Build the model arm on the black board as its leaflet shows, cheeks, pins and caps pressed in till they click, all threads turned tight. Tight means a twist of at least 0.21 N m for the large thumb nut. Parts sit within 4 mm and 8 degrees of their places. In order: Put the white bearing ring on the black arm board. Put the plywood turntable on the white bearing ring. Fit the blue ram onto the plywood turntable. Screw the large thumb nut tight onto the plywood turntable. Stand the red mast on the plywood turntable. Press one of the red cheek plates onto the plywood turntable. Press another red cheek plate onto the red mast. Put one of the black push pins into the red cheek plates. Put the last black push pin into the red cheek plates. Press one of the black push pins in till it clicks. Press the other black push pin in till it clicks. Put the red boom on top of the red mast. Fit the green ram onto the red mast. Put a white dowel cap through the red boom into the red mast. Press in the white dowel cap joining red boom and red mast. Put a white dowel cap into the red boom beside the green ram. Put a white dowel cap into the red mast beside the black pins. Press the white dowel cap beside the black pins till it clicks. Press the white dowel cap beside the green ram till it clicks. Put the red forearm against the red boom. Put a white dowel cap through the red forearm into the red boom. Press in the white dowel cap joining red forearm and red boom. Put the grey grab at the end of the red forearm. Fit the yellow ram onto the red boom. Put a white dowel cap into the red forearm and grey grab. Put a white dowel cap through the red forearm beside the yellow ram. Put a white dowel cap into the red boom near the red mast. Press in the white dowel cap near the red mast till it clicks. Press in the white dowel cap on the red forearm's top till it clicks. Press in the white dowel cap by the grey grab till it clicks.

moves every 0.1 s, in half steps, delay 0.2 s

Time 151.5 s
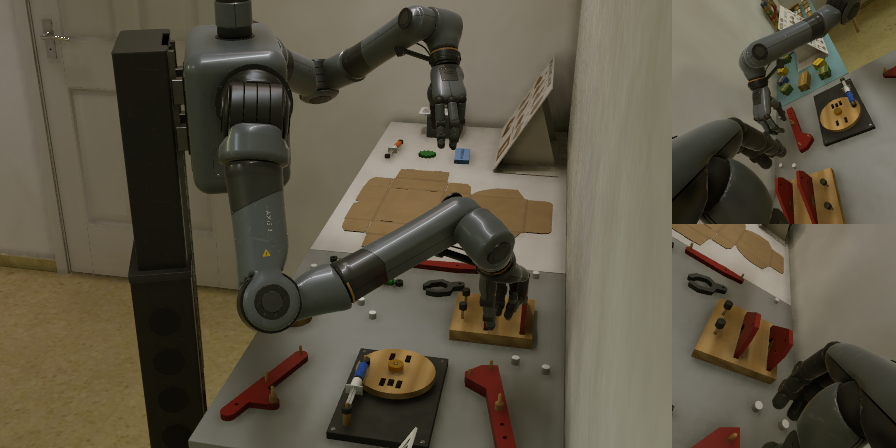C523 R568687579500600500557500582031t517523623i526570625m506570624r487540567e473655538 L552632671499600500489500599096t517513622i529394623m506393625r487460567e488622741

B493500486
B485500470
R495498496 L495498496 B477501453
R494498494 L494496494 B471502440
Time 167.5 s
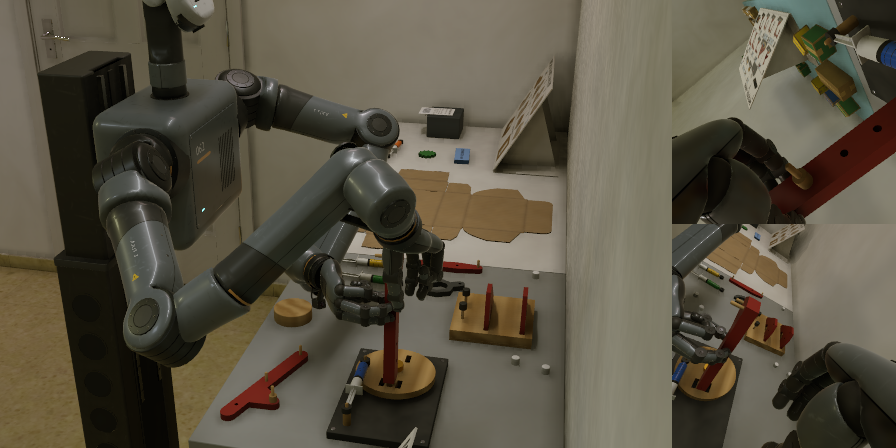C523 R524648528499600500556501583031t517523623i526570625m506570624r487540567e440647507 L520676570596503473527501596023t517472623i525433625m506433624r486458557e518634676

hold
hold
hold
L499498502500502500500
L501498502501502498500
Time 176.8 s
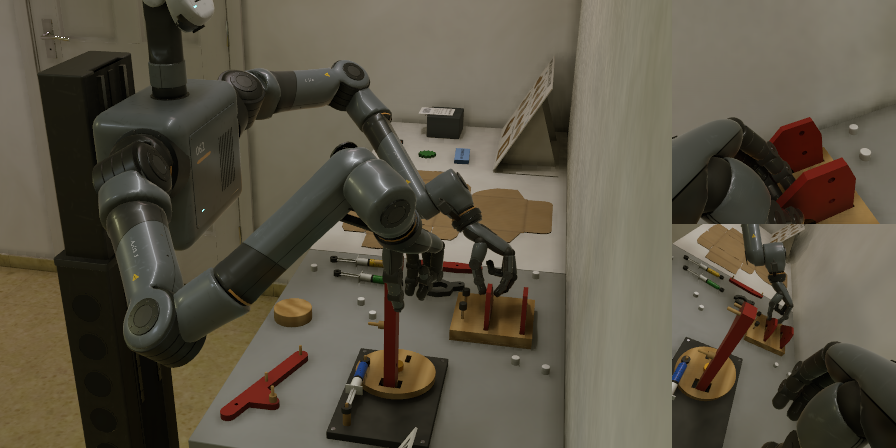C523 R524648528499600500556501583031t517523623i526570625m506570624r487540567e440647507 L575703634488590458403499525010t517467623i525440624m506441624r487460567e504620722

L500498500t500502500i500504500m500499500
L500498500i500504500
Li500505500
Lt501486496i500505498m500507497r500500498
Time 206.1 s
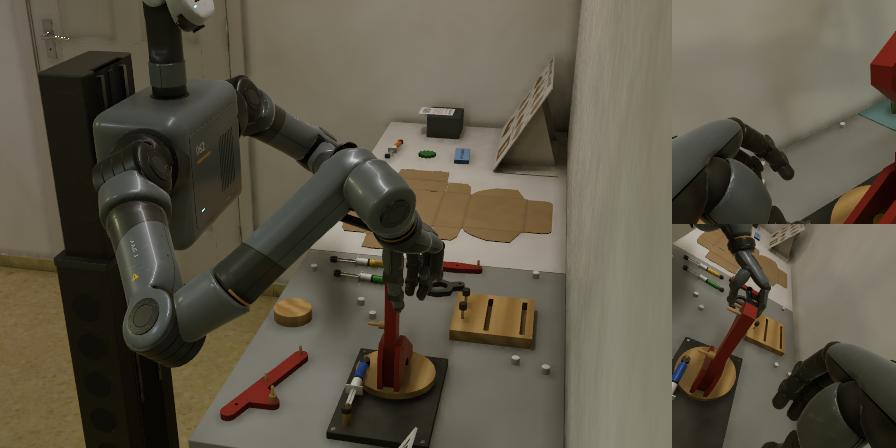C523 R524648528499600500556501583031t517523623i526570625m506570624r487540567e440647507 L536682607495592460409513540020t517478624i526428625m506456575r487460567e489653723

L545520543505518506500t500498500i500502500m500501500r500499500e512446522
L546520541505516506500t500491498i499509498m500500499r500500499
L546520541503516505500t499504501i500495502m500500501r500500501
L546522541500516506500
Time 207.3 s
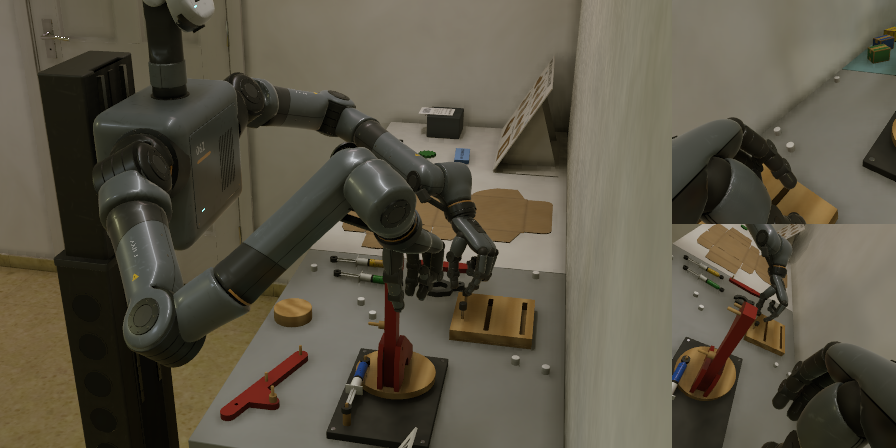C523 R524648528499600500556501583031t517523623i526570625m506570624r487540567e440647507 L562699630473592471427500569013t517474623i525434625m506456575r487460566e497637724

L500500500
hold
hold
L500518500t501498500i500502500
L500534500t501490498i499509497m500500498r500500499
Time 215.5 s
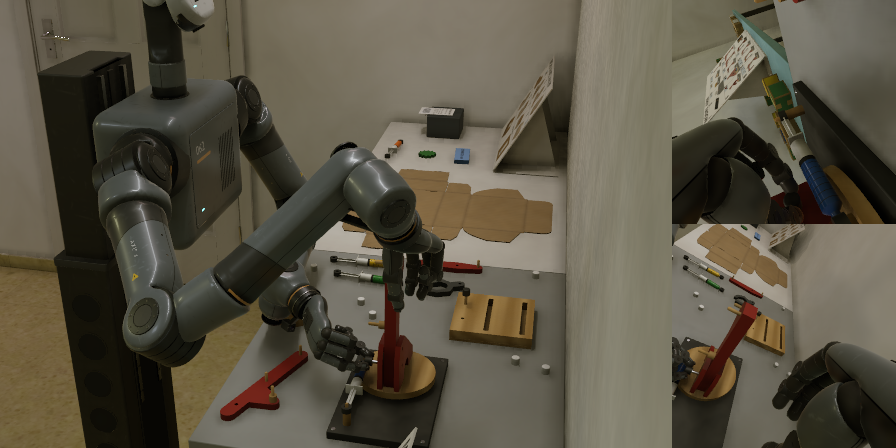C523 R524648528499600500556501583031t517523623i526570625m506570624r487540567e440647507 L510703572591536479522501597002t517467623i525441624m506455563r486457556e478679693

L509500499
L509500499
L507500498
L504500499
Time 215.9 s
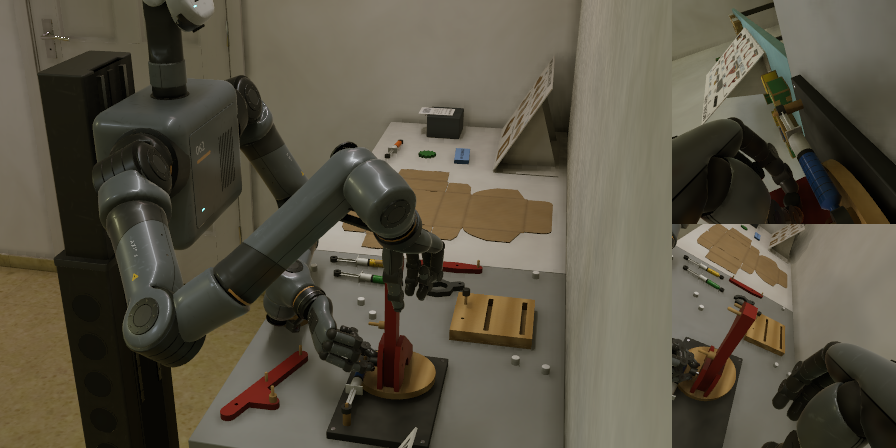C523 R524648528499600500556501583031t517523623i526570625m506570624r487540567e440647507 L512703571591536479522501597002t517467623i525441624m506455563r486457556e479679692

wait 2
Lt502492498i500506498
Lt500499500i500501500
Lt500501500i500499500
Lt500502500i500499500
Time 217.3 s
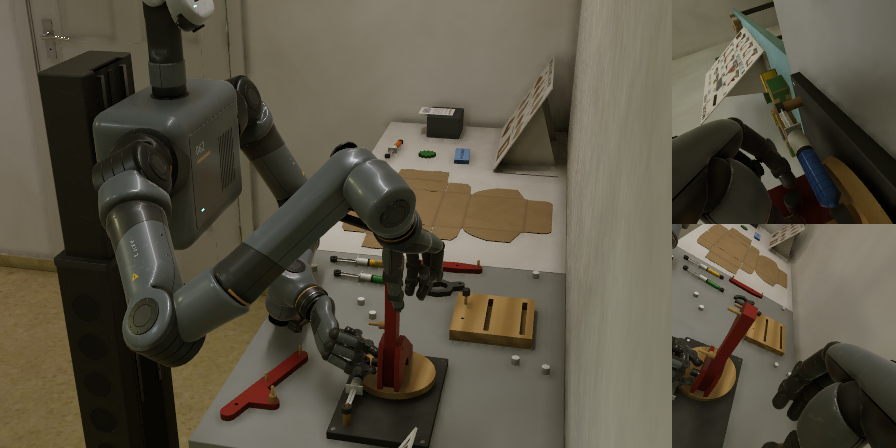C523 R524648528499600500556501583031t517523623i526570625m506570624r487540567e440647507 L513703571591536479522501597016t517477623i525433624m506455569r487458561e480679692

Lt500498500r500501503
hold
hold
L480492504t500497500i500503500
L463484512499500502500t500493499i499508498m500500499r500500499
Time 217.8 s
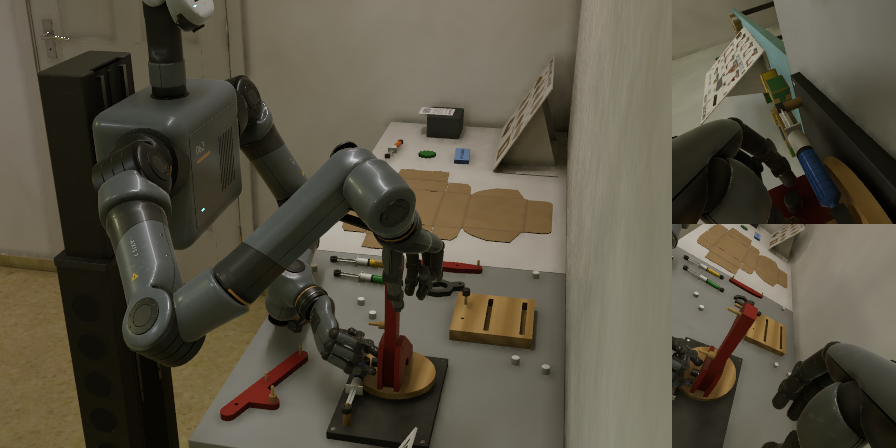C523 R524648528499600500556501583031t517523623i526570625m506570624r487540567e440647507 L513703571591536479522501597016t517476624i525431625m506456575r487460567e479679692

L458476533495504509500t501487497i499513496m500500497r500500497
L465472558490510518500t500501500i500499500m500500501r500500501
L501476584484514526500m500500501r500500501e502450609
L538480602480516531500
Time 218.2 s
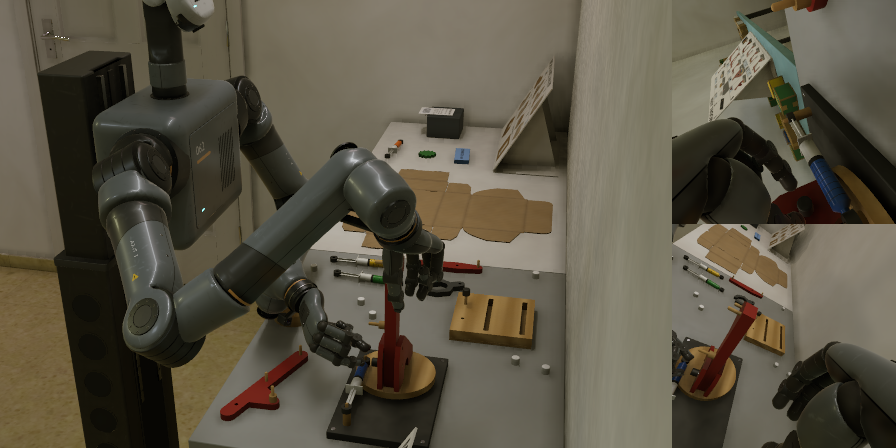C523 R524648528499600500556501583031t517523623i526570625m506570624r487540567e440647507 L505699576588540476525504597002t517467622i525441623m506456573r487460565e477677702

L559482606480518530500t500503501
L564484604486518525500
L566484600495518524500
L570484599502518521500
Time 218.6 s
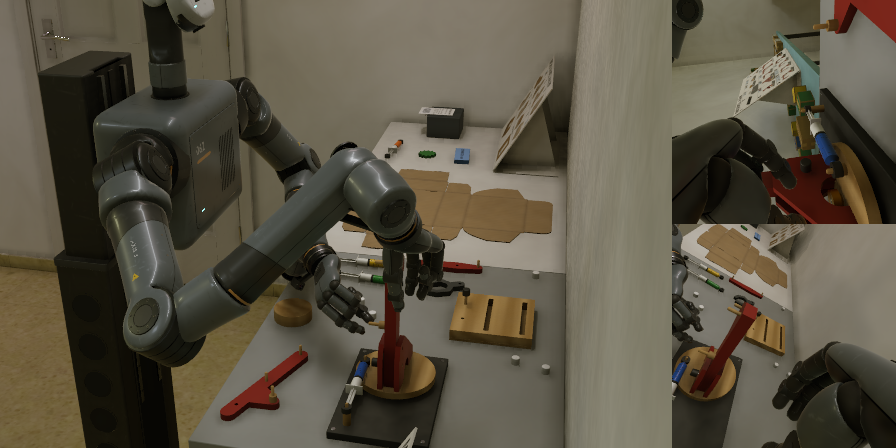C523 R524648528499600500556501583031t517523623i526570625m506570624r487540567e440647507 L513695598574554459533524591013t517474623i525434625m506456575r487460567e474660728

L575484596508518521500
L579484591515520519500
L584482587522524517500e551390510
L587480585530526518500e557402492
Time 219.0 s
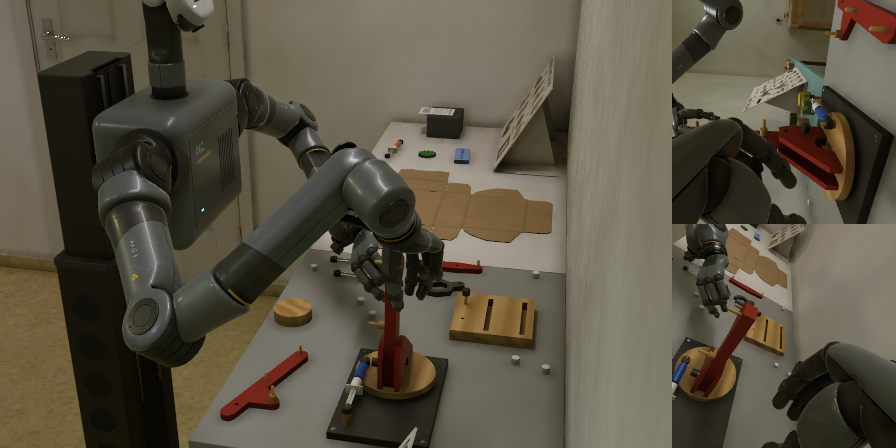C523 R524648528499600500556501583031t517523623i526570625m506570624r487540567e440647507 L527692619557567452542527587013t517474624i525434625m506456575r487460567e477637739

L589480578538528518500e565426474
L590482569546530520500
L585486556550528522500
L581494537551526524500
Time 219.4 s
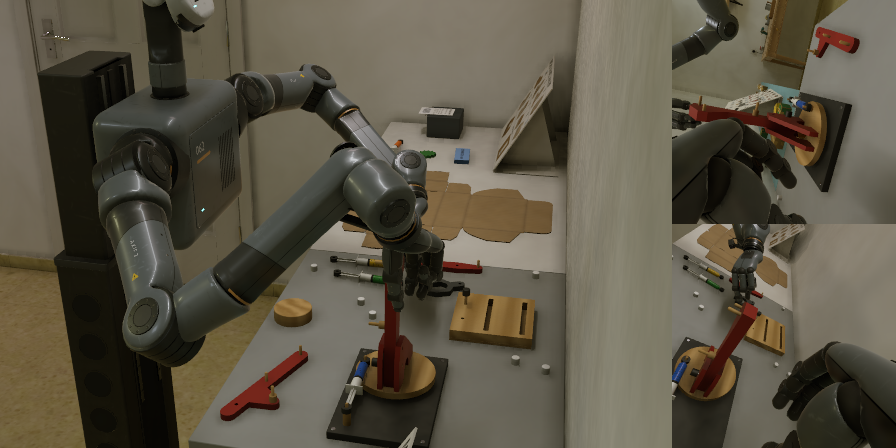C523 R524648528499600500556501583031t517523623i526570625m506570624r487540567e440647507 L545689637537584460557514581013t517474624i525434625m506456575r487460567e491621734

L575514515551520530500
L568532498546510533500
L547546489533502529500
L525552487518498522500
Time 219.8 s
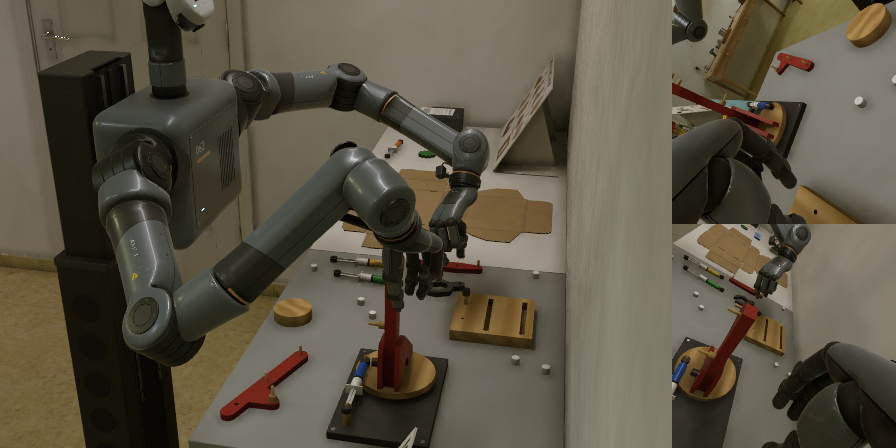C523 R524648528499600500556501583031t517523623i526570625m506570624r487540567e440647507 L559690645516597484569500572013t517474624i525434625m506456575r487460567e506621719

L509538492509498513500
L503516497
L501504498
hold
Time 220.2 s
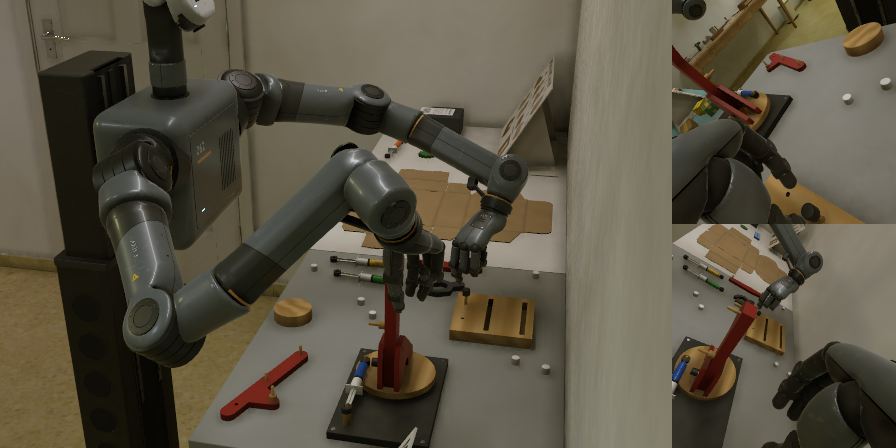C523 R524648528499600500556501583031t517523623i526570625m506570624r487540567e440647507 L565700643498600500569501572013t517474624i525434625m506456575r487460567e515628700

hold
hold
L500516500t500498500i500502500
L499534502t500494499i500504499
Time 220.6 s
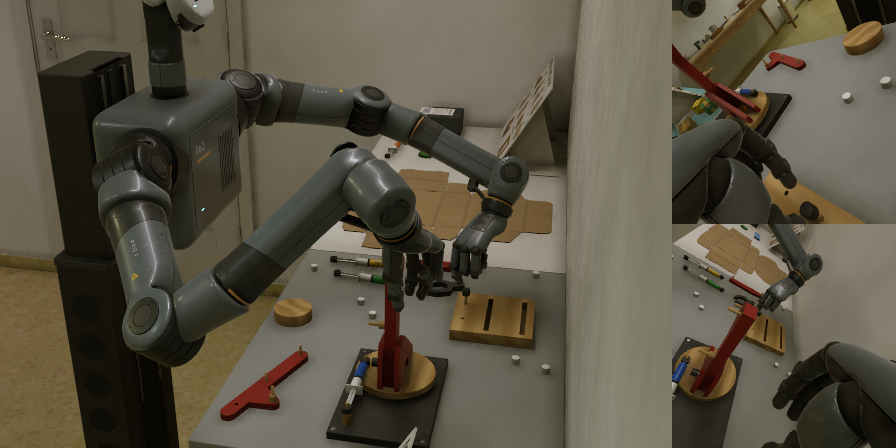C523 R524648528499600500556501583031t517523623i526570625m506570624r487540567e440647507 L565700643499600500569501572013t517474624i525434625m506456575r487460567e515628700

L499536502t500498500i500501500
L500528500500500500500
L501514498
L500504500
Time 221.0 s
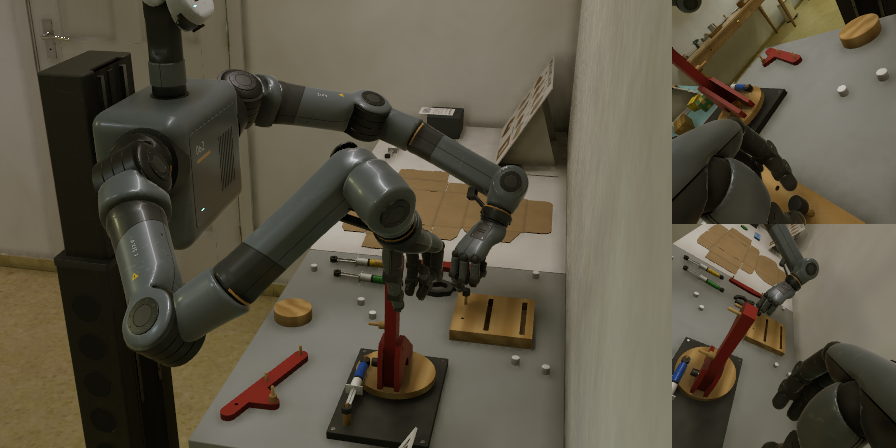C523 R524648528499600500556501583031t517523623i526570625m506570624r487540567e440647507 L565706643498600500569501572008t517471623i525436624m506456575r487460567e515631698

hold
hold
Lt500495500i500504500
L500502500
L500500500t500495500i500505500
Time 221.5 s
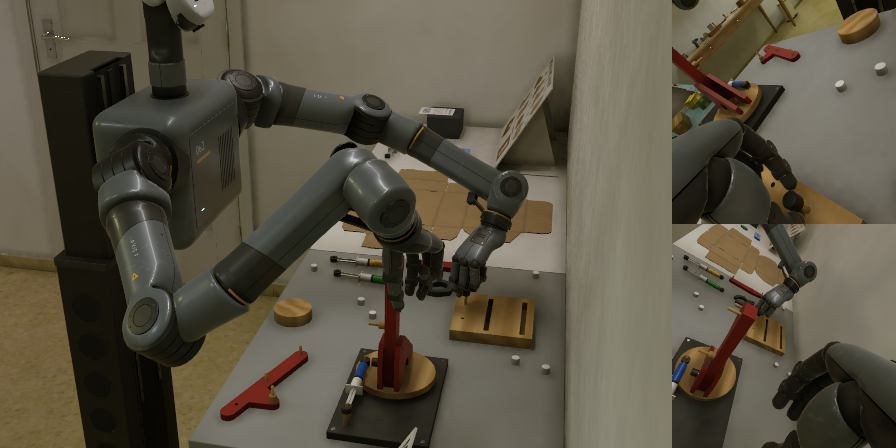C523 R524648528499600500556501583031t517523623i526570625m506570624r487540567e440647507 L565708643498600500569501572009t517472624i525435625m506456575r487460567e515632697

Lt500495500i500505500
Lt500497499i500502499
Lt501492497i499508497m500500498r500500498
Lt502486495i499513495m500500497r500500497
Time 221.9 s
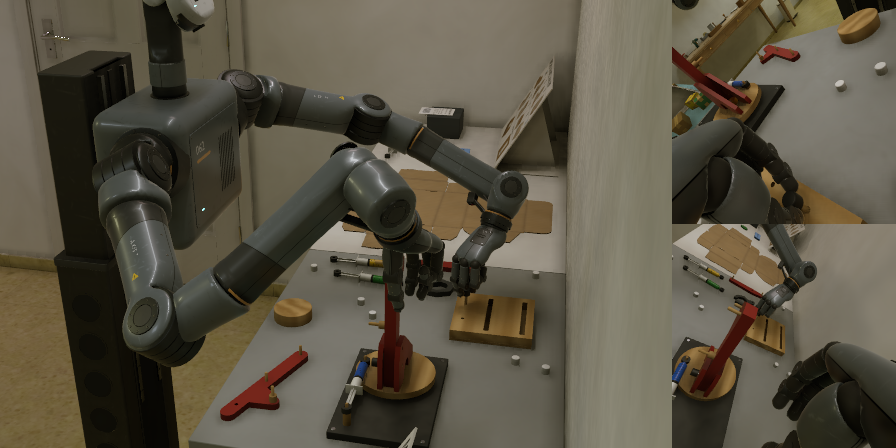C523 R524648528499600500556501583031t517523623i526570625m506570624r487540567e440647507 L565708643498600500569501572003t517467624i525439625m506456575r487460567e515632697

Lt502485495i499514494m500500497
Li499515494m500500497r500500497
Lm500500497r500500497
Lt504486495m500500497
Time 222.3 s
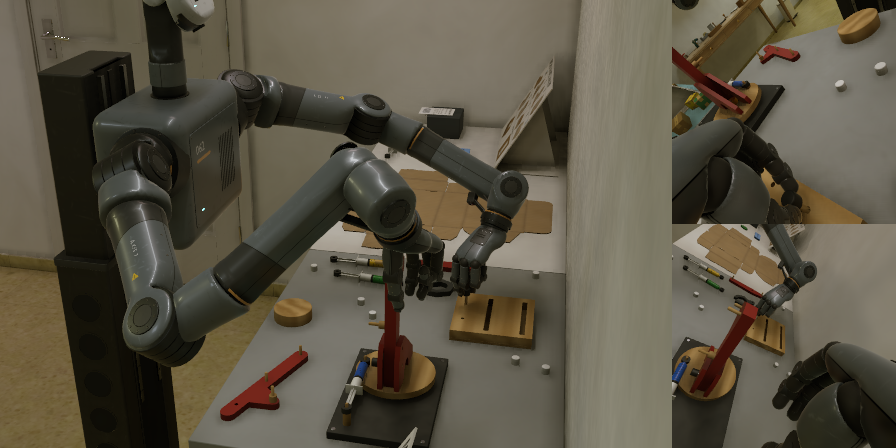C523 R524648528499600500556501583031t517523623i526570625m506570624r487540567e440647507 L565708643498600500569501572000t515465623i525441624m506456572r487460564e515632697

Lm500500497r500500497
L500494500
L500476500m500500497r500499497
L498458499499500498500
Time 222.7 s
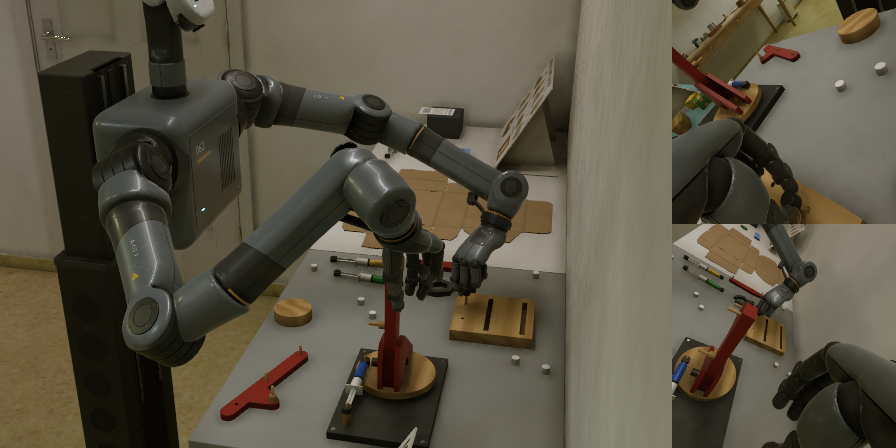C523 R524648528499600500556501583031t517523623i526570625m506570624r487540567e440647507 L565708643498600500569501572000t515465623i525441624m506456568r487460560e515631698

L484448499493500483500t505486496m500500497r500499498
L467446498485498466500
L444468493476496455500e434476618
L424498483467496450500m500499499r500499499e417498613
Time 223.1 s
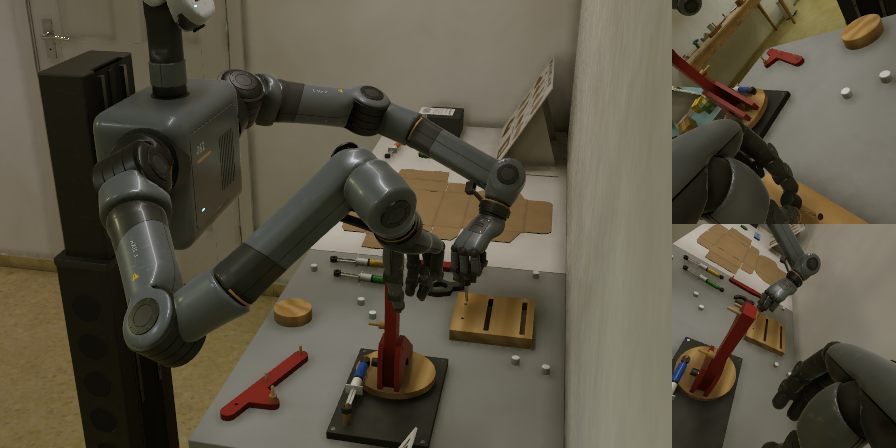C523 R524648528499600500556501583031t517523623i526570625m506570624r487540567e440647507 L563699643508600497569497572000t515466623i525441624m506456565r487459558e511624711

L410512472461496448500
L403514462457498449500
L398510450456498453500
L394502438456498453500
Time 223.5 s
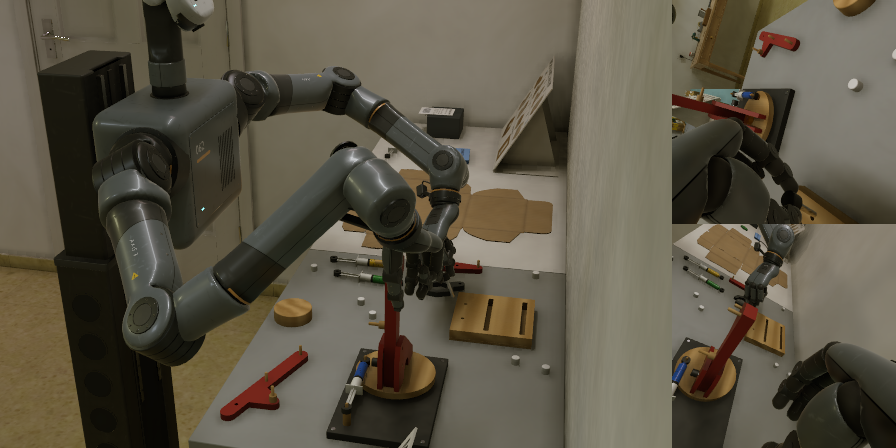C523 R524648528499600500556501583031t517523623i526570625m506570624r487540567e440646507 L550697638540589478565490576001t516466623i525441624m506455564r486458557e497623728

L396496428462498455500
L401492421469498457500
L408488413477496459500e493564483
L411486408485494462500e536550457
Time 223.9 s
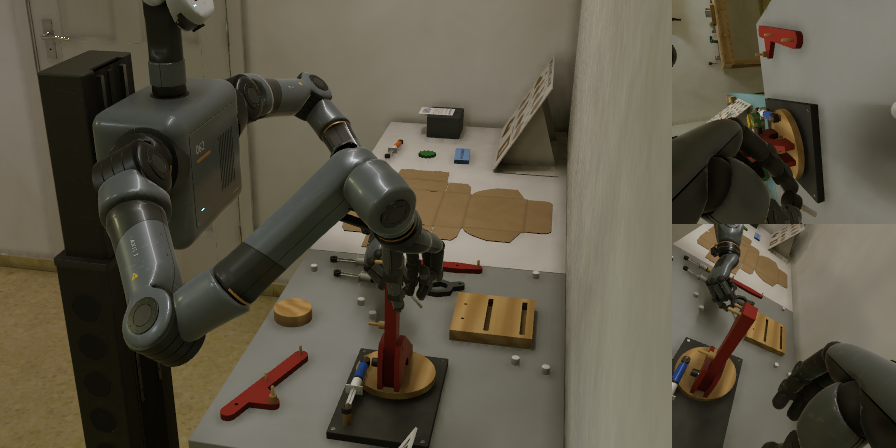C523 R524648528499600500556501583031t517523623i526570625m506570624r487540567e440646507 L526696622569555454560492580001t516466623i525441624m506455563r486458556e479637738

L415488403495494463500e560558433
L419496402505492464500
L425506397516486461500
L430514395523484459500
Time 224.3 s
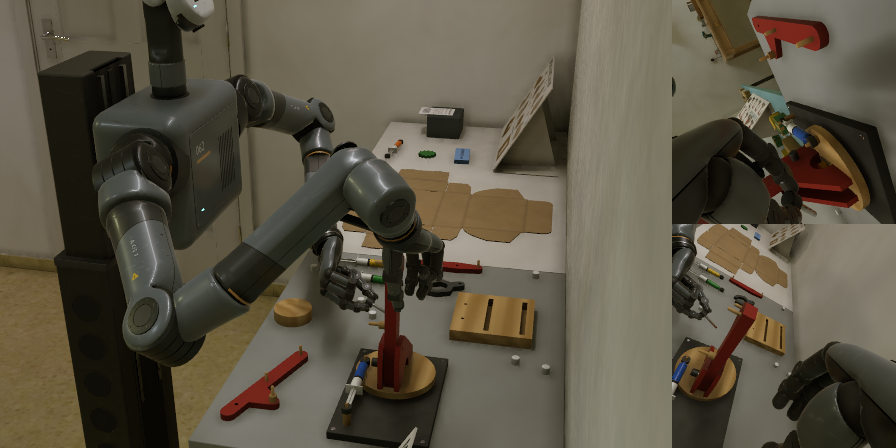C523 R524648528499600500556501583031t517523623i526570625m506570624r487540567e440647507 L509693604582531452554485583001t516466623i525441624m506455563r486458556e486646730

L457518403523484459500
L494518419519484460500e495558375
L518512447512490474500
L530504476505496491500
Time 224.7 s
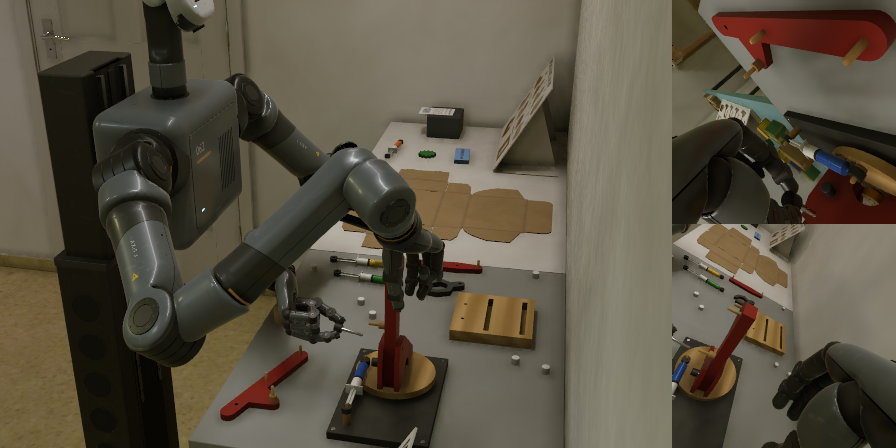C523 R524648528499600500556501583031t517523623i526570625m506570624r487540567e440646507 L496694580594506466533456583001t516466623i525441624m506455563r486458556e491671693

L527500494
L513500498
hold
L500500500
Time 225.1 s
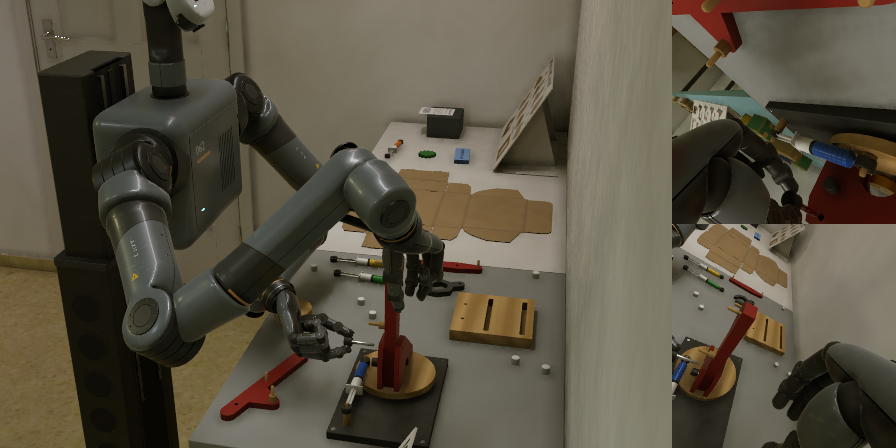C523 R524648528499600500556501583031t517523623i526570625m506570624r487540567e440647507 L501695574595499470526450583001t516466623i525441624m506455563r486458556e492671689

Lt505485495i499514495
hold
hold
L502500501
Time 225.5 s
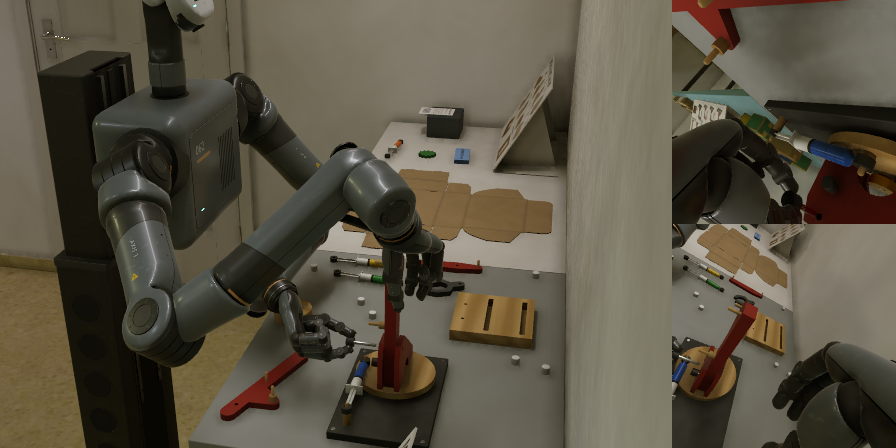C523 R524648528499600500556501583031t517523623i526570625m506570624r487540567e440647507 L501695574595499469526450583001t516466623i525441624m506455563r486458556e492671689

L504498499499502502500
L505498497
L504498499
L504498499
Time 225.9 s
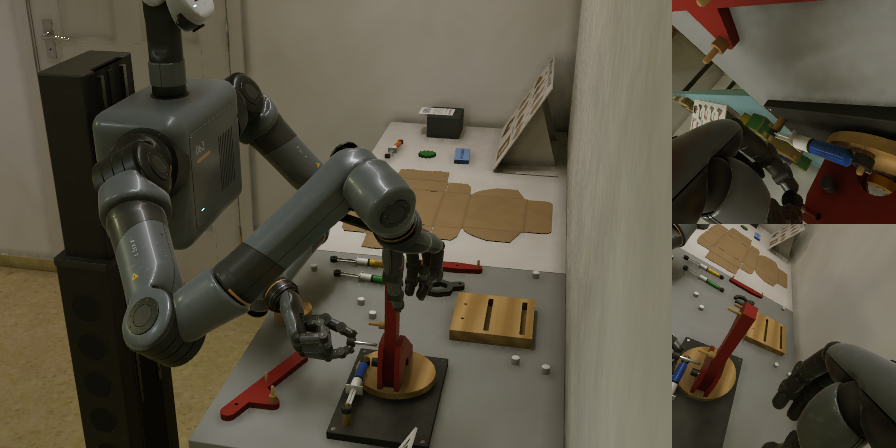C523 R524648528499600500556501583031t517523623i526570625m506570624r487540567e440647507 L502695574595500469527450583001t517466623i525440625m506455563r486458556e492671689

L504500499
L504500499
L504500499
hold
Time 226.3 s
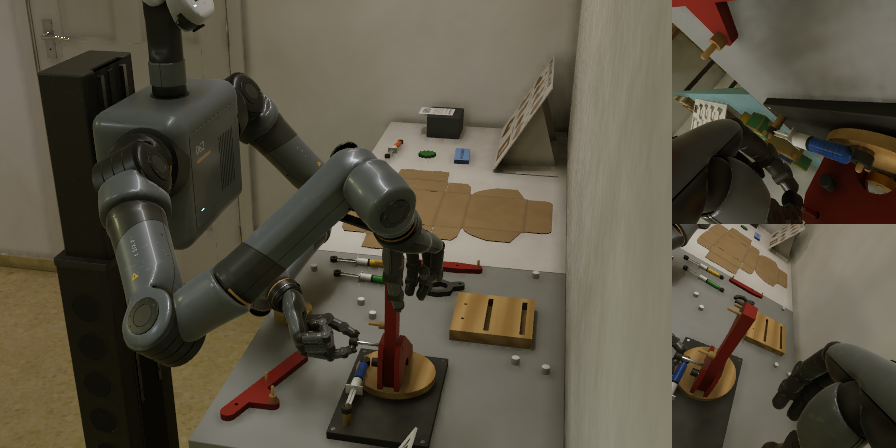C523 R524648528499600500556501583031t517523623i526570625m506570624r487540567e440647507 L503695574595500469527451583001t517466623i525440625m506455563r486458556e493670689

hold
L500498500
L504498499
L509500499
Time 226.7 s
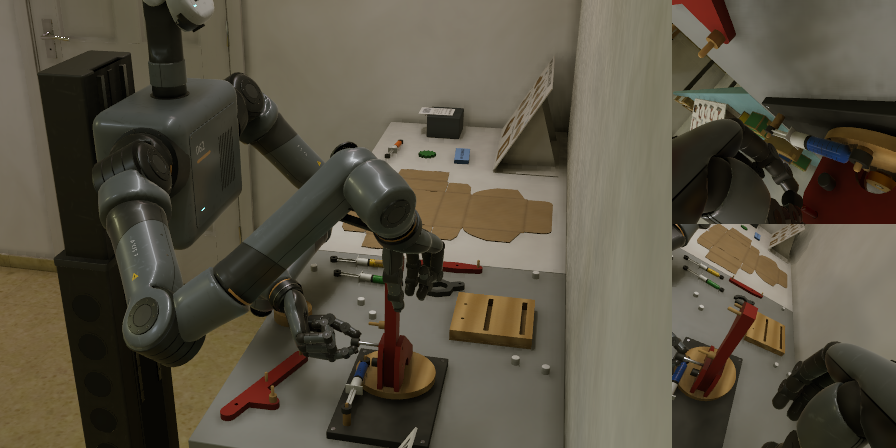C523 R524648528499600500556501583031t517523623i526570625m506570624r487540567e440647507 L504695574595500468527451583001t517466623i525440625m506455563r486458556e493670689

L509500497
L509500497
L511500497
L511500497
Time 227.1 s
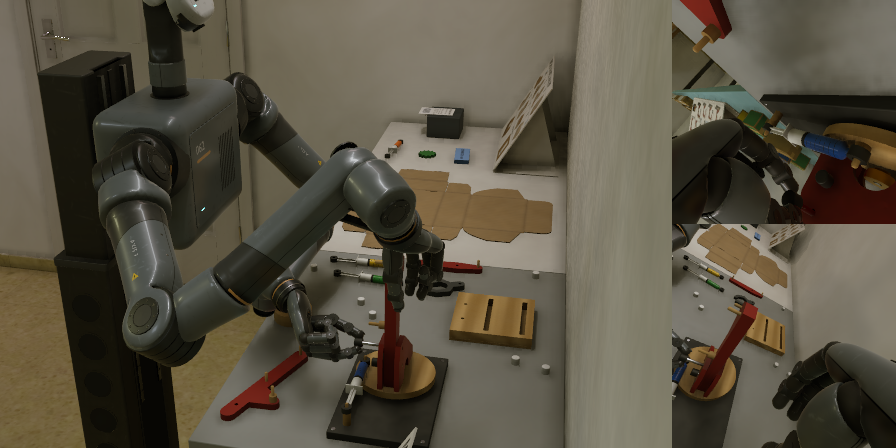C523 R524648528499600500556501583031t517523623i526570625m506570624r487540567e440647507 L506695573595500468527451583001t517466623i525440625m506455563r486458556e494670689

L511500497
L511498497
L511498499
L509500499
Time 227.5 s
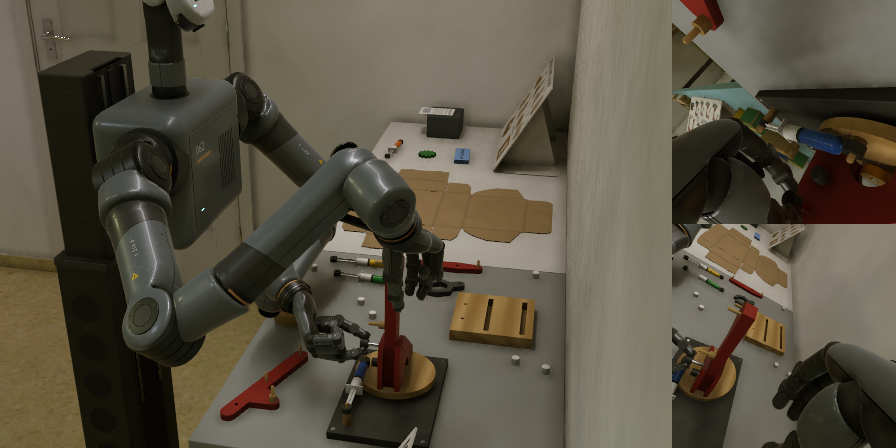C523 R524648528499600500556501583031t517523623i526570625m506570624r487540567e440647507 L508695573595500468527451583001t517466623i525440625m506455563r486458556e494669689

L509500497
L511500497
L511500497
L511500497
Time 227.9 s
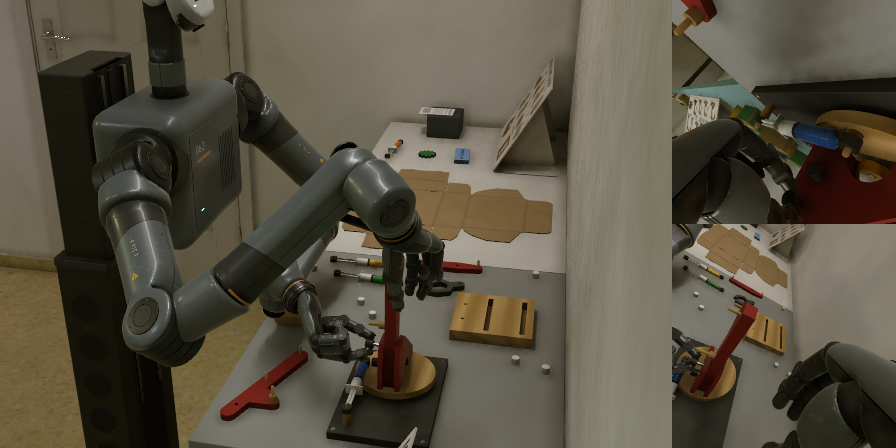C523 R524648528499600500556501583031t517523623i526570625m506570624r487540567e440647507 L510695572595500469527451583001t517466623i525440625m506455563r486458556e495668689

L509500499
L506500500
hold
hold
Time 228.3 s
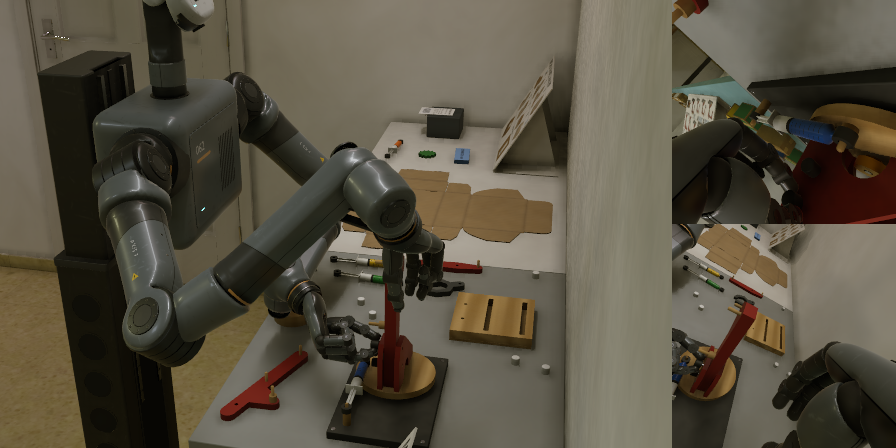C523 R524648528499600500556501583031t517523623i526570625m506570624r487540567e440647507 L512695571595500468528451583001t517466623i525440625m506455563r486458556e496668689

Lt503488496i499513495
Lt501495499i499505499
Lt500501500i500499500
Li500499500
Lt500502500i500499500
Lt500503500i500498500
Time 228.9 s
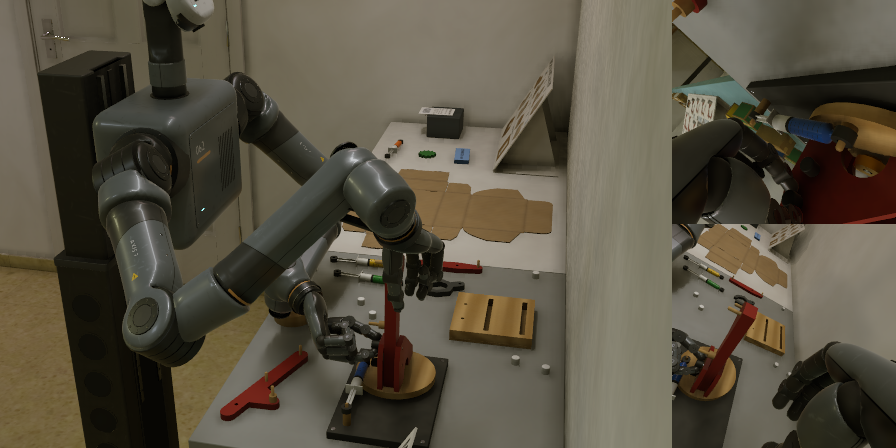C523 R524648528499600500556501583031t517523623i526570625m506570624r487540567e440647507 L512695571595500468527451583002t517466623i525439625m506455563r486458556e496668689

Lt500506500i500496500m500500501
Lt500508500i500495499m500501505r500501505
Lt500508501i500497500m500502507
Lt500507500m500501507r500501505
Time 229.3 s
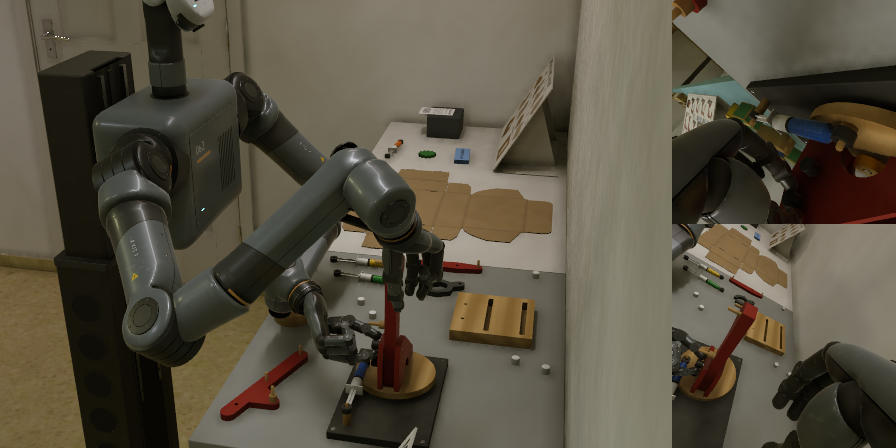C523 R524648528499600500556501583031t517523623i526570625m506570624r487540567e440647507 L512695572595500469527451583008t516470623i525436625m506455564r486458557e496668689

Lm500500506r500501505
Lt501502500m500499504r500501505
Lt500498500m500499503
hold
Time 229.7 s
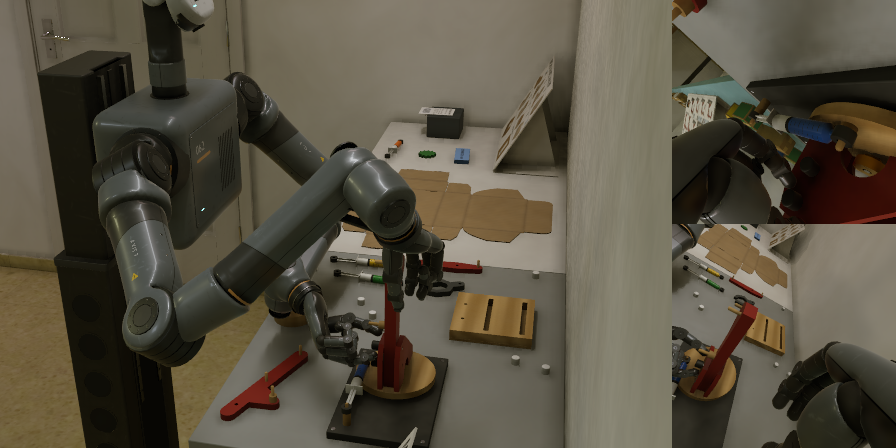C523 R524648528499600500556501583031t517523623i526570625m506570624r487540567e440647507 L513695572595500469527451583016t516477623i525433625m506457573r487459564e496668689

Lt500497500m500500501r500500501
R500502500t500498500i500503500m500503500
R496514505507510498500t500492500i501508500m500509500 L484500505
R492530512516526496500t500487500i501513500m500514500 L460500513e493506504
R484544512524538497500t500483500i502516500m500517500 L440496525495498509500
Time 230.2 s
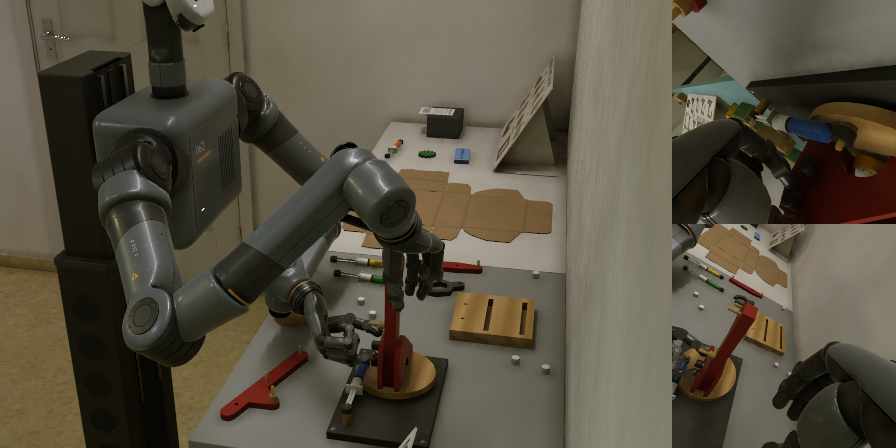C523 R524648528499600501557500582033t517522623i526572625m506571624r487540567e438648507 L512695572595500469527451583013t517474623i525433625m506456575r487460567e495668689

R478554510530548497500t500487500i501513500 L432492538489498522500
R479562514534552500500 L465484554481494534500
R481564521535552502500 L514474565473490546500
R484568531536550505500 L556474570471486552500
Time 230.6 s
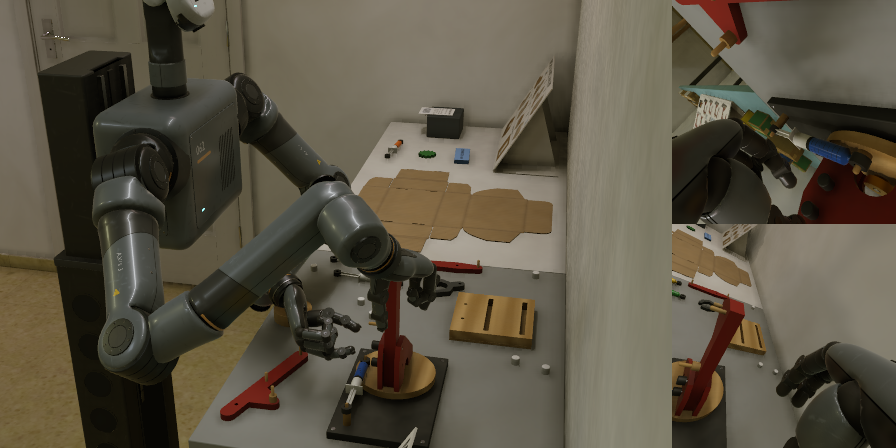C523 R521659531505598520580484559067t517505623i527589625m506589624r487540567e423661512 L500694578595510469532459585013t517474623i525433625m506456575r487460567e490670697

R485574541537548509500 L583474571471484552500e498440596
R487580555538548514500e437556575 L596476567472480550500e497434585
R490582566539546516500e444552585 L603480561473478548500e492440567
R495582576539542516500e453546590 L608486556473474546500e491450550
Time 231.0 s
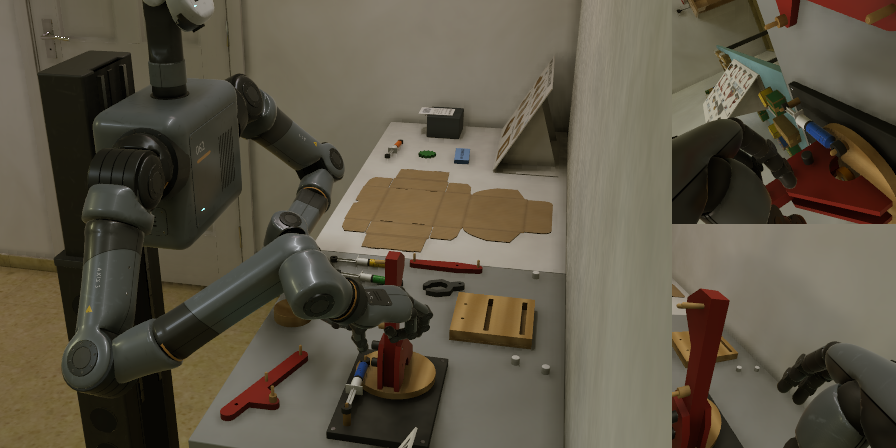C523 R517674540512589543596479518070t517504623i528590625m506590624r487540567e407674526 L513690594588540475531491595013t517474623i525433625m506456575r487460567e489658718

R500584582536540518500 L611492553474472544500e496460534
R503574572531532516500 L596494542478476537500
R506556556523522513500 L574494533485480527500
R505534533514514509500 L542496519493486517500
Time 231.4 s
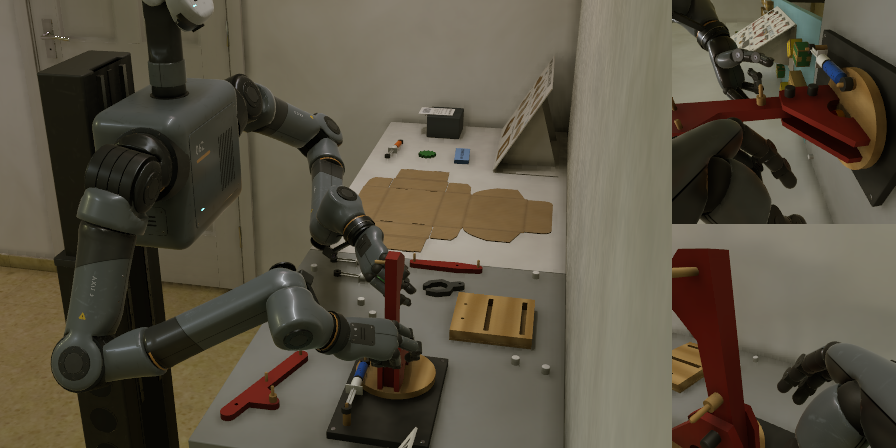C523 R517692557518576563598492482070t517504623i528590625m506590624r487540567e399683546 L536688606574565480510518598013t517474623i525433625m506456575r487460567e489648726

R502516515505506504500 L517498507496494507500
L506500502
R499500502500500500500
R500500500
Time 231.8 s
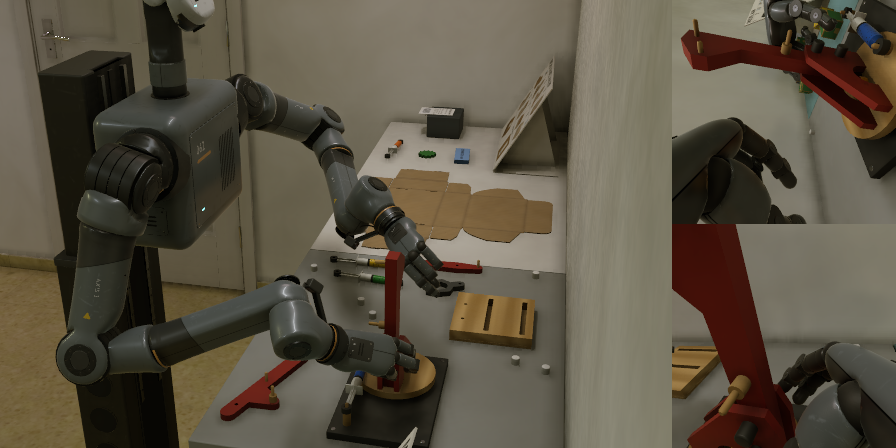C523 R517698564520571568596499472070t517504623i528590625m506590624r487540567e398684551 L544687610567572482500525597013t517474623i525433625m506456575r487460567e489646727

hold
R500500500t500503500i500499500m500498500
R503512509t500507500i500495500m500495500
R508524521
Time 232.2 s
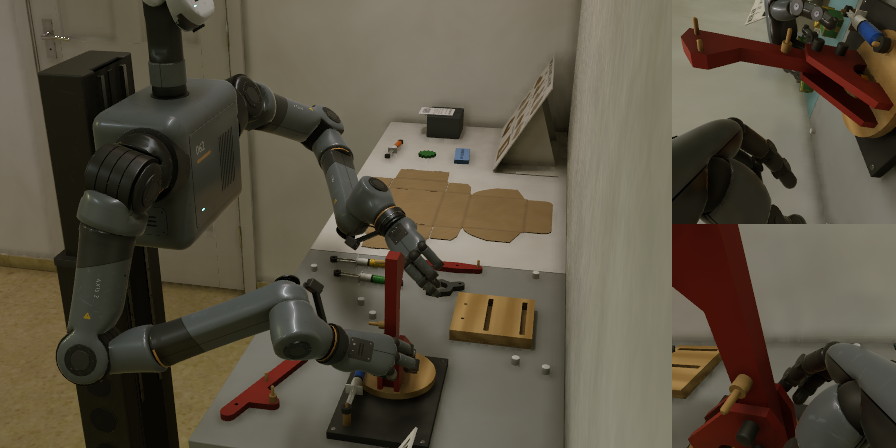C523 R517698564520571568596499472070t517504623i528590625m506590624r487540567e398685551 L544688610568572482500525597013t517474623i525433625m506456575r487460567e489646727

R507524523t500506500i500495500m500495500
R505518518t500505500i500495500m500495500
R501510509t500504500i500495500m500495500
Rt500499500i500495500m500495500
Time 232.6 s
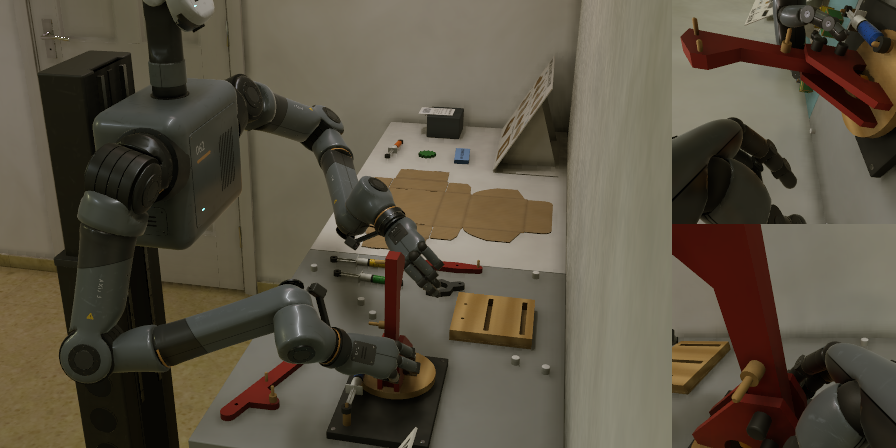C523 R519703568520571568596499472056t517511623i527584625m506583624r487540567e398685554 L544688610568571482500525597013t517474623i525433625m506456575r487460567e489646727

Ri500495500m500495500
Rt500501500i500499500m500499500
Rt500510500i500496500m500497500r500500499
Rt501519498i499492499m500493498r500500497
